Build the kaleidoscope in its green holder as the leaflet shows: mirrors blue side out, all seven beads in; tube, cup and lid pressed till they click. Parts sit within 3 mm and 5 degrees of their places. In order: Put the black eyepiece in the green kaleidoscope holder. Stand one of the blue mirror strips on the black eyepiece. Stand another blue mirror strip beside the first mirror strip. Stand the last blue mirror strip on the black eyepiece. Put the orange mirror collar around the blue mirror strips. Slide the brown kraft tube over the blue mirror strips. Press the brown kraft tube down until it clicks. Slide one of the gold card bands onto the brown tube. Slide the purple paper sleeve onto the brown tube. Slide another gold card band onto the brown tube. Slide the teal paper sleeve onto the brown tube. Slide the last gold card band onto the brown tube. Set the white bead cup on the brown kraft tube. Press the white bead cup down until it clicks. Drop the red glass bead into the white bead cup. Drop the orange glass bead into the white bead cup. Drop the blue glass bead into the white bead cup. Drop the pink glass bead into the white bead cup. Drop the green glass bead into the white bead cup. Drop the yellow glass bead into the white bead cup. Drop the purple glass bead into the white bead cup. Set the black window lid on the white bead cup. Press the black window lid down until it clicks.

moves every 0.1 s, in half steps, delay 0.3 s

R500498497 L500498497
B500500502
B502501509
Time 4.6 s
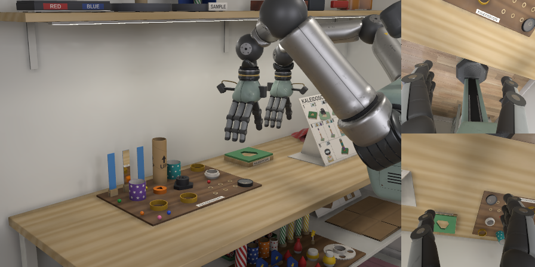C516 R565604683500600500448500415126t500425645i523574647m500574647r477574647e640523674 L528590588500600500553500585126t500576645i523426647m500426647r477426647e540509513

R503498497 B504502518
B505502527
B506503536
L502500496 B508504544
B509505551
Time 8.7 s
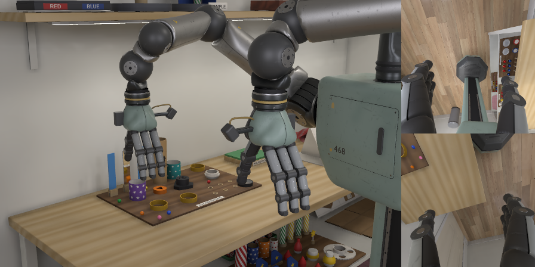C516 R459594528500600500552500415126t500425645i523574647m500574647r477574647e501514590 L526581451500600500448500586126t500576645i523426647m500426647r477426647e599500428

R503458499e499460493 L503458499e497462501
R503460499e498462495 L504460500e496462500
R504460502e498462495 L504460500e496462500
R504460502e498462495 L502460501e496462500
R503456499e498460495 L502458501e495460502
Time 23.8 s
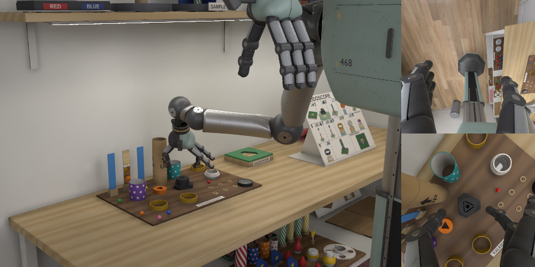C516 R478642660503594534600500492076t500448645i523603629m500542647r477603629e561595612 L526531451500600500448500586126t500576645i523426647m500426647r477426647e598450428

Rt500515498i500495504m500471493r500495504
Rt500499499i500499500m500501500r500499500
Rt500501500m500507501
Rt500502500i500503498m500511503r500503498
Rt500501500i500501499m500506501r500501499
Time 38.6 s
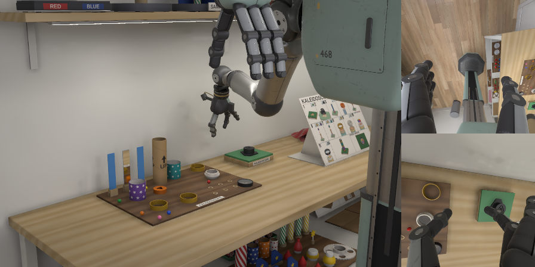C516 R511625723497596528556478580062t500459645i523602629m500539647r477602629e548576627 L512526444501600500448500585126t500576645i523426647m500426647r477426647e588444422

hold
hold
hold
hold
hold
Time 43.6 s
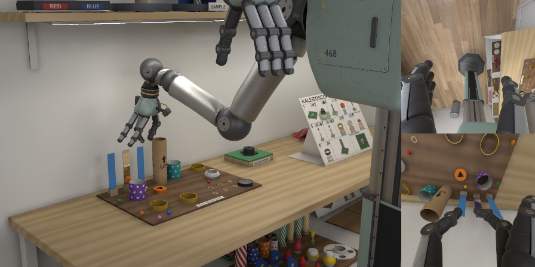C516 R447613645490599510446502416021t500479645i523600632m500518646r477600632e518585589 L516525446500600500448500585126t500576645i523426647m500426647r477426647e589444423

R462500491495442491500
R462500491495440491500
R462500490493442493500
R462498490491442493500
R462498491491440493500
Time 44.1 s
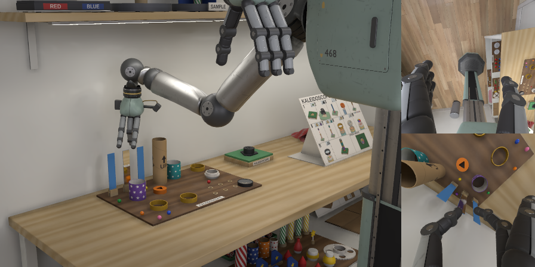C516 R435614642497600502502502400021t500479645i523600632m500518646r477600632e506576594 L516525446500600500448500585126t500576645i523426647m500426647r477426647e589444423

R462500491491440495500
R468508491491450497500
R481518493494468499500
R491516497496482501500
hold
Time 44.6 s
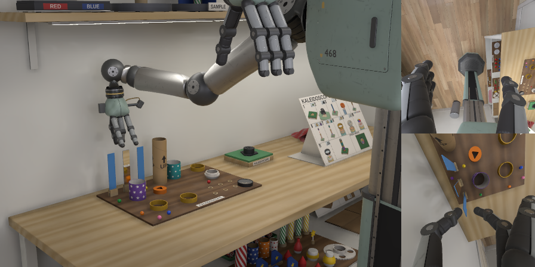C516 R424615640505600495556493418021t500479645i523600632m500518646r477600632e496561604 L516525446500600500448500585126t500576645i523426647m500426647r477426647e589444423

hold
R504498497500500500500
R504498497
hold
hold
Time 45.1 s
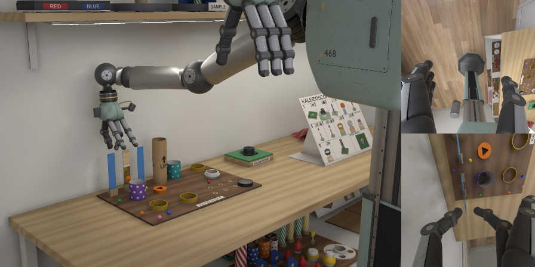C516 R421618639507599492569490428021t500479645i523600632m500518646r477600632e494555608 L516525446500600500448500585126t500576645i523426647m500426647r477426647e589444423

hold
hold
R506496497
hold
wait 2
R495510497t500503499i500503497m500498500r500503498
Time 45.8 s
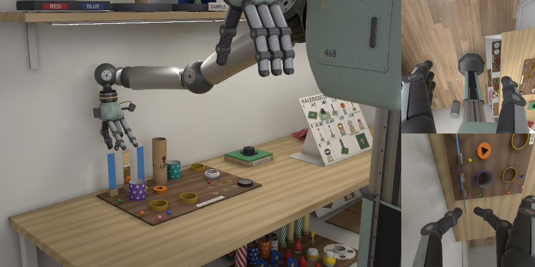C516 R421618639507599492569490428021t500479645i523600632m500518646r477600632e494555608 L516525446500600500448500585126t500576645i523426647m500426647r477426647e589444423

R491524493t500504499i500502498m500497499
R495532497t500507498i500500499m500492498r500500499
R500528500t500501500i500503497m500499500r500501499
R502516500t500502499i500503497m500497499
Rt500498501i500505495m500502502
Rm500502501
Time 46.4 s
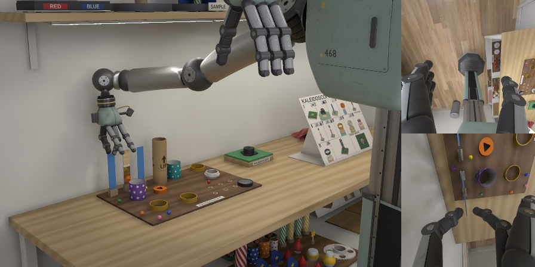C516 R419623638507599492569489428015t500483645i523599633m500516646r477601630e494553610 L516525446500600500448500585126t500576645i523426647m500426647r477426647e589444423

hold
Rt500499500
hold
Rt500502500m500498500
Rt500505500m500495500
hold
Rt500505500m500495500
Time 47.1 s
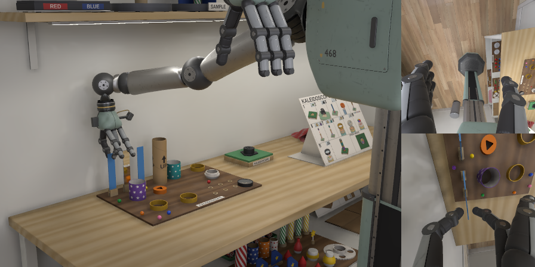C516 R419625638507599492569490428016t500482645i523598633m500516646r477602629e494552610 L516525446500600500448500585126t500576645i523426647m500426647r477426647e589444423

Rt500505500m500495500
Rt500505500m500495500
Rt500505500m500495500
Rt500505500m500495500
Rt500502499i500504496m500496498
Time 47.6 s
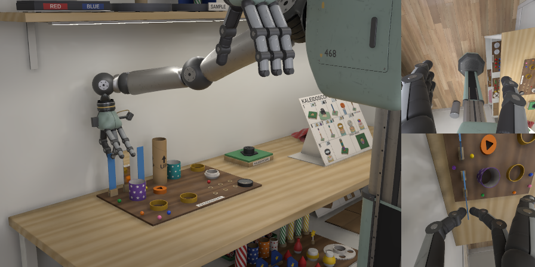C516 R419625638507599492569490428003t500489645i523598633m500509647r477602629e494552610 L516525446500600500448500585126t500576645i523426647m500426647r477426647e589444423

Rt500505497i500502498m500491495r500496504
R504494499t500507496i500498501m500487493r500494505
R506480499i500496503r500494505
R506464497t500508496i500495503r500494505
R503454495i500497502r500494505
R504452497r500493505
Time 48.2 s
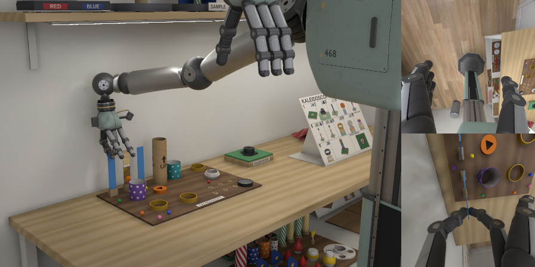C516 R419625638507599492569489428000t500491645i523596635m500506646r477600632e494552610 L516525446500600500448500585126t500576645i523426647m500426647r477426647e589444423

R506454499
R506458499i500502499
R504474497r500496503
Rr500495503
hold
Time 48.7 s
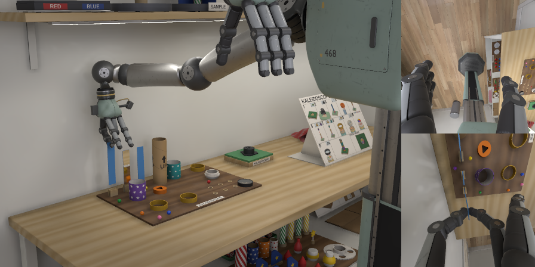C516 R419614638507599492569490428000t500492644i523587641m500506646r477590639e493552608 L516525446500600500448500585126t500576645i523426647m500426647r477426647e589444423

Rr500499500
Rr500499500
Rr500498501
Rr500496502
hold
R506496497500502500500
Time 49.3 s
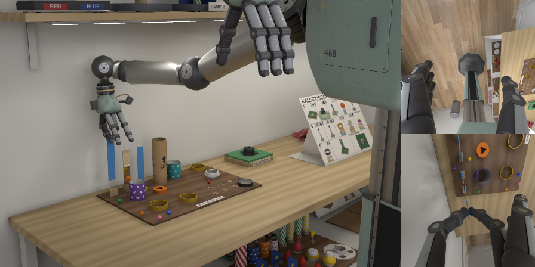C516 R419612638507599492569490428000t500492644i523589640m500506646r477583643e492552608 L516525446500600500448500585126t500576645i523426647m500426647r477426647e589444423

R508494489504514501500r500497501
R513494480509530505500
R518492469511544506500
R523490462513556508500t500507497r500498501
R524490460513562508500
R524490460512562510500
R523490462510560513500
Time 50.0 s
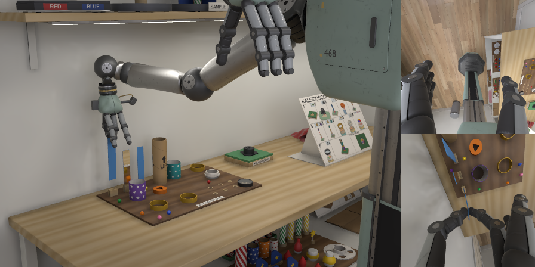C516 R421611635503600497552496415000t500492644i523589640m500506646r477579645e494561600 L516525446500600500448500585126t500576645i523426647m500426647r477426647e589444423

R523492462508560513500
R523492466508560515500
R524492468506560515500
R526492472504560516500
R527492476505560518500
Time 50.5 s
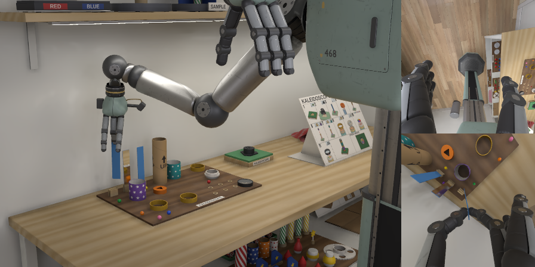C516 R426609624495600508495508400000t500492644i523589640m500506646r477578645e504577586 L516525446500600500448500585126t500576645i523426647m500426647r477426647e589444423

R528492482503558518500
R532492485501560520500
R533492493499560520500
R536492501497558519500
R540492508495560519500
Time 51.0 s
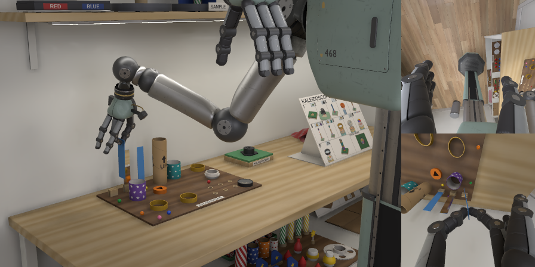C516 R433607618487597519440508420000t500492644i523589640m500506646r477578645e518586584 L516525446500600500448500585126t500576645i523426647m500426647r477426647e589444423

R541494514495560521500
R541494520495558521500
R544494526493556519500
R550492537491556518500
R552492549491558518500e534506509
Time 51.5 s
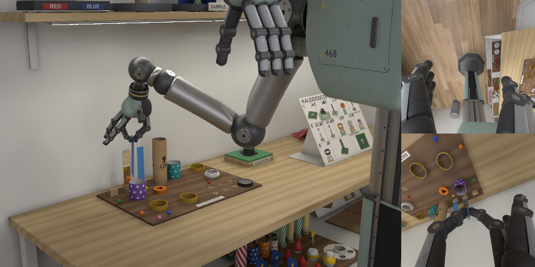C516 R442605619482595526406492466000t500492644i523589640m500506646r477578645e531591588 L516525446500600500448500585126t500576645i523426647m500426647r477426647e589444423

R555494558490558516500
R557494568488556516500
R561494580488556514500
R564494588488554512500
R565494595487552510500
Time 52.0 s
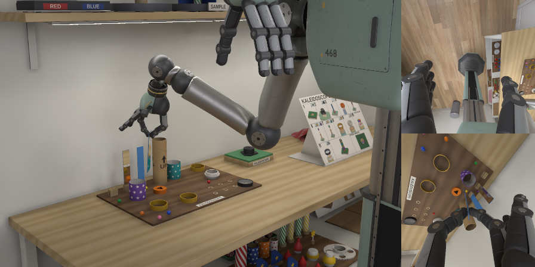C516 R455604630481594528406475521000t500492644i523589640m500506646r477578645e541593591 L516525446500600500448500585126t500576645i523426647m500426647r477426647e589444423

R566494601487550508500
R564494606487546506500
R565496610488544504500
R566496616488544502500
R566496616488542502500
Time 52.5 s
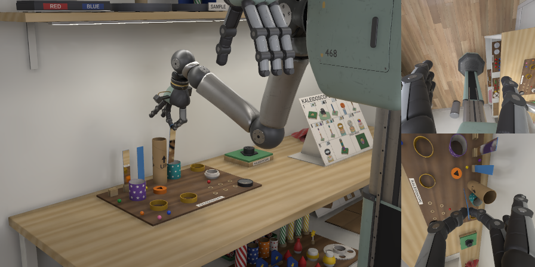C516 R473603656485596525432472568000t500492644i523589640m500506646r477578645e543593594 L516525446500600500448500585126t500576645i523426647m500426647r477426647e589444423

R564494618490540500500
R564494618490540500500
R564494616490542500500
R564496614491542497500
R564496616491540497500
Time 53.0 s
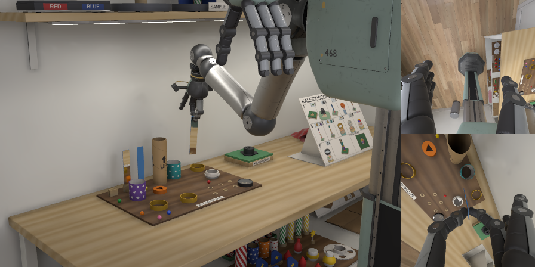C516 R490603687492598517466481592000t500492644i523589640m500506646r477578645e539586609 L516525446500600500448500585126t500576645i523426647m500426647r477426647e589444423

R561496608493538497500
R550494588495532497500
R538494565497522496500
R521496533500512498500
R507498509502504498500
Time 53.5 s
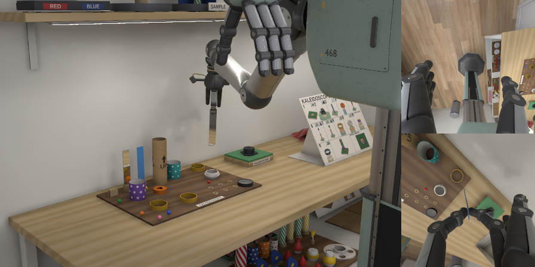C516 R507603718498600509504491600000t500492644i523589640m500506646r477578645e538569632 L516525446500600500448500585126t500576645i523426647m500426647r477426647e589444423

R504498499
hold
hold
hold
hold
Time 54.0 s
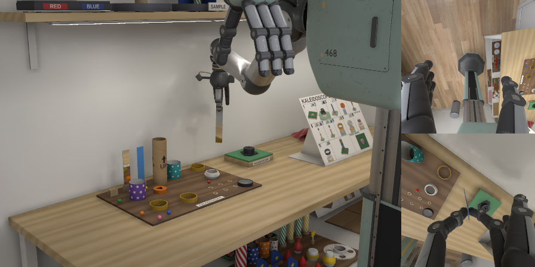C516 R512603727501600507515493599000t500492644i523589640m500506646r477578645e538561638 L516525446500600500448500585126t500576645i523426647m500426647r477426647e589444423

hold
R500498500
hold
hold
hold
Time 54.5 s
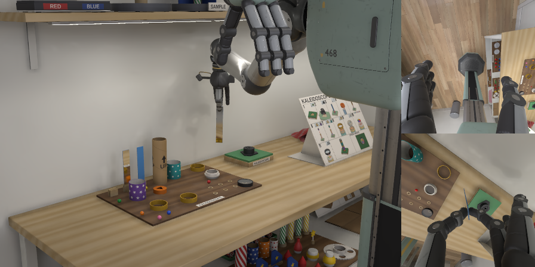C516 R512603727501600508515492599000t500492644i523589640m500506646r477578645e539561638 L516525446500600500448500585126t500576645i523426647m500426647r477426647e589444423

B496499495
B484495481
R506500501 B471492465
B464490458
B469492464
B482495479
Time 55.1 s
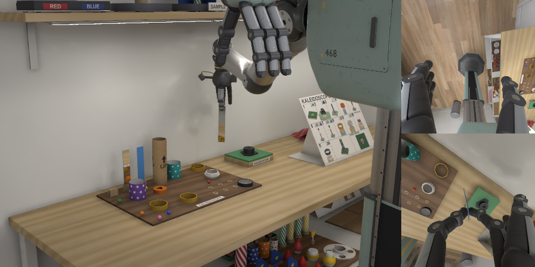C516 R517602730502600508517492598000t500492644i523589640m500506646r477578645e543561642 L515526449500600500450500587126t500576645i523426647m500426647r477426647e588444425

hold
hold
hold
hold
hold
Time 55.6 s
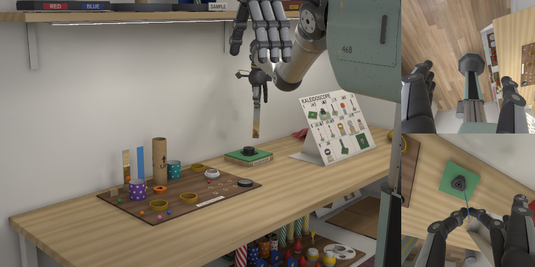C516 R551604750501600506528494596000t500492644i523589640m500506646r477578645e564561657 L520524472499600499459501591126t500576645i523426647m500426647r477426647e587444437

hold
hold
hold
hold
R495510504 L498502492
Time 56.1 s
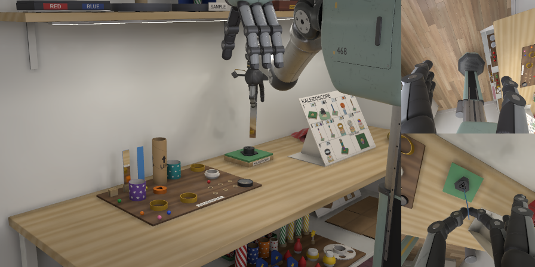C516 R548603748502600507527493596000t500492644i523589640m500506646r477578645e563560657 L517525469499600500459500591126t500576645i523426647m500426647r477426647e586444436

R493530521
R494538529502498499500
R495536528
R498520515
hold
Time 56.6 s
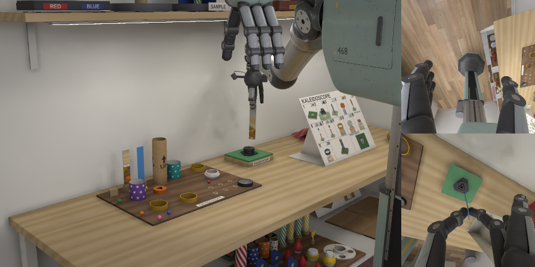C516 R547606749502600507527492596000t500492644i523589640m500506646r477578645e562558658 L517525468500600500459500591126t500576645i523426647m500426647r477426647e586444436

hold
hold
hold
hold
hold
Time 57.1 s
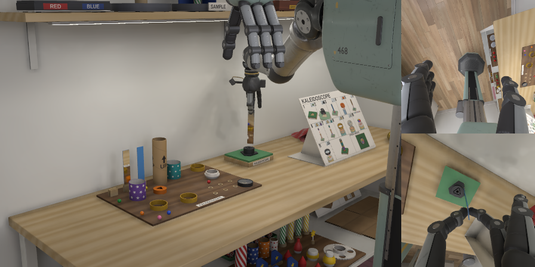C516 R546611753502600508526491596000t500492644i523589640m500506646r477578645e561555660 L517525469500600500459500591126t500576645i523426647m500426647r477426647e586444436

hold
R504496499
hold
hold
R504498499
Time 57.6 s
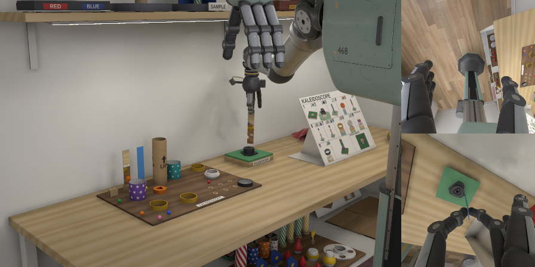C516 R546611753502600508526491596000t500492644i523589640m500506646r477578645e561555660 L517525469500600500459500591126t500576645i523426647m500426647r477426647e586444436

hold
hold
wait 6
R499500490
R495502481
R494506479
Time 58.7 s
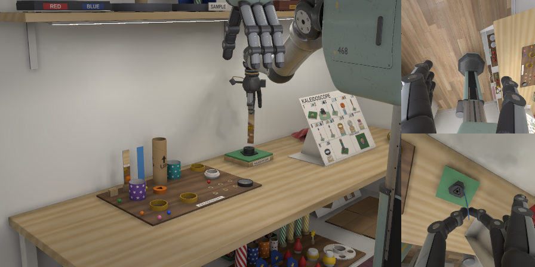C516 R546611753502600508526491596000t500492644i523589640m500506646r477578645e561555660 L517525469500600500459500591126t500576645i523426647m500426647r477426647e586444436

R497506482
R500504492
hold
hold
hold
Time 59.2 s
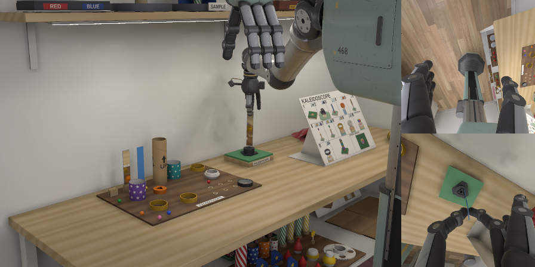C516 R544613750502600509526491596000t500492644i523589640m500506646r477578645e561560657 L517525468500600500459500591126t500576645i523426647m500426647r477426647e586444436

R503496497
hold
hold
R504500499
R504502499
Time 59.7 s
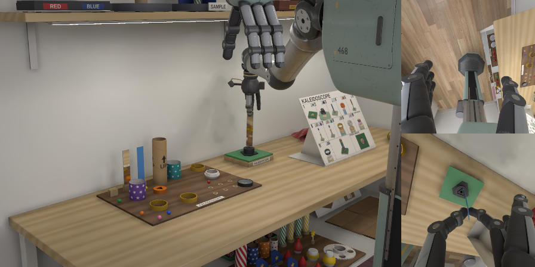C516 R544613750502600508526491596000t500492644i523589640m500506646r477578645e561560657 L517525469500600500459500591126t500576645i523426647m500426647r477426647e586444436

R504504499
R503506497
R503506497
R504504499
R504502499
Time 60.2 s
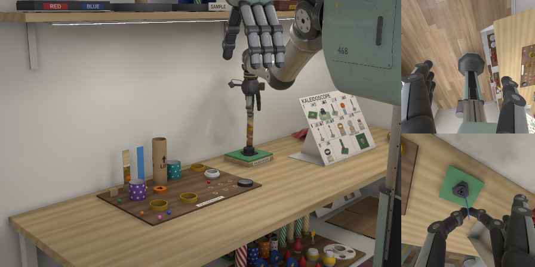C516 R544614749502600508526491596000t500492644i523589640m500506646r477578645e561560657 L517525469500600500459500591126t500576645i523426647m500426647r477426647e586444436

hold
hold
R501506498
R501516498
R502520499 L504498499
R502516499
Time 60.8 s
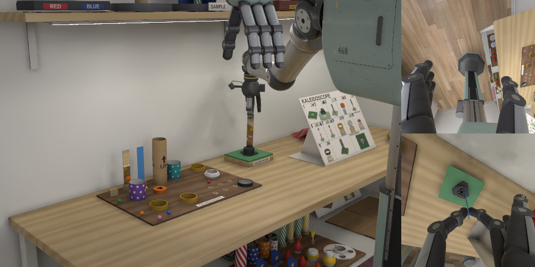C516 R545615749502600508526491596000t500492644i523589640m500506646r477578645e561560656 L517525469500600500459500591126t500576645i523426647m500426647r477426647e586444436

R502508499
hold
hold
Rt500506498m500490496
Rt500502499m500497499
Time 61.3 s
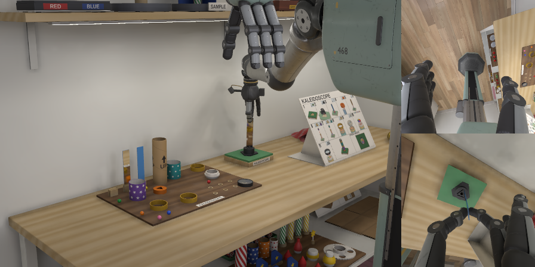C516 R544620749502600508526491596000t500492644i523589640m500506646r477578645e560560656 L517525469500600500459500591126t500576645i523426647m500426647r477426647e586444436

Rt500499500m500501500
hold
Rt500499500m500501500
Rt500499500
Rt500498500m500501500
Rm500501499
hold
Ri500506496m500501500r500510495
R502494499t500499500i500509493m500502501r500514492
R502476499r500514492
R501460498i500507494r500513491
R503470497i500507494r500512491
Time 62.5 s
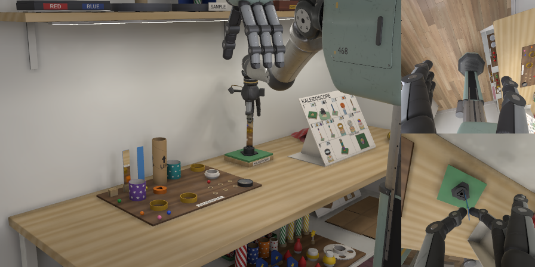C516 R544620749502600508526491596003t500489645i523590640m500509646r477579645e560560656 L517525469500600500459500591126t500576645i523426647m500426647r477426647e586444436

Ri500508494r500510492
hold
R502498499i500506494
R499496498t500498500i500503497m500502500
R492486488500492500500t500494500m500505500
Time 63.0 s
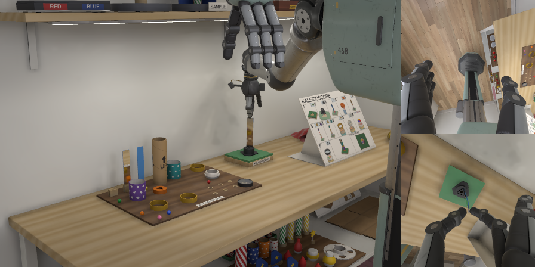C516 R544614749502600508526491596005t500488645i523597634m500511647r477599632e561560657 L517525468500600500459500591126t500576645i523426647m500426647r477426647e586444436

R482476474502480499500t500492500m500508500
R464480454504462499500
R449492435506448498500
R440496427506440498500
R439496430505438496500
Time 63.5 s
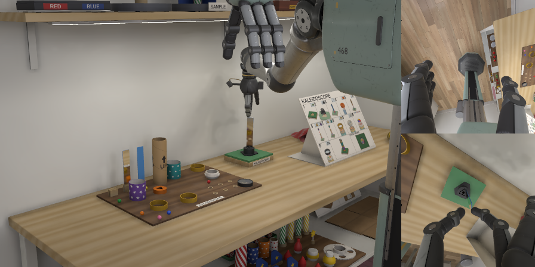C516 R542612747502600509519491598013t500484645i523602629m500515647r477602629e561563654 L517525469500600500459500591126t500576645i523426647m500426647r477426647e586444436

R439496430507438496500
R441496429507440496500
R441496429507440496500
R441496429509440495500
R441496429509440493500
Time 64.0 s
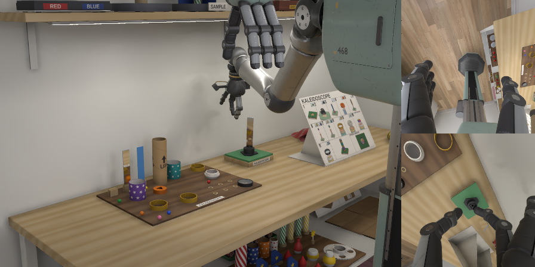C516 R525610729498599516465484592021t500480645i523602629m500519647r477602629e558578639 L517525468500600500459500591126t500576645i523426647m500426647r477426647e586444436

R439496430509442493500
R439496430510442491500
R440496427512440490500
R441496429512440490500
R441496431512442490500
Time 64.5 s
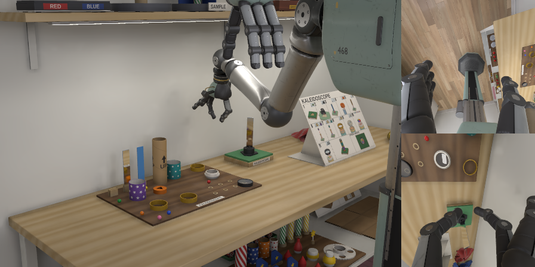C516 R508609710493597522420481557021t500480645i523602629m500519647r477602629e554585625 L517525468500600500459500591126t500576645i523426647m500426647r477426647e586444436

R439496430511442489500
R438496428513442488500
R438496428515442487500
R441496431515444487500
R441496431515444486500
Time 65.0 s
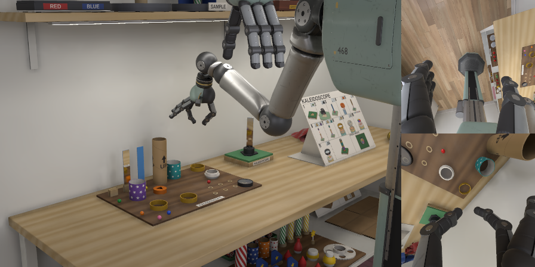C516 R490609690489595528401487502021t500480645i523602629m500519647r477602629e552589615 L517525468500600500459500591126t500576645i523426647m500426647r477426647e586444436

R441496429515444486500
R441496429515444486500
R439496430517444485500
R441496431516444483500
R442496435515446481500
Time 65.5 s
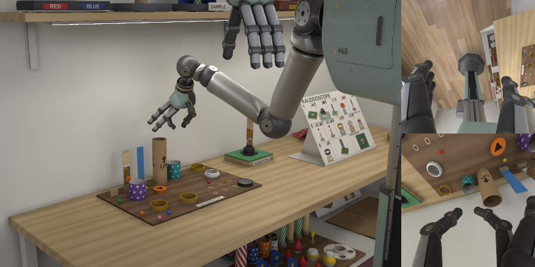C516 R472608671484592535414504449021t500480645i523602629m500519647r477602629e551590612 L517525469500600500459500591126t500576645i523426647m500426647r477426647e586444436

R446498442513448480500
R450500450511446478500
R456502461506446477500
R460504470504446476500
R466506483499448473500
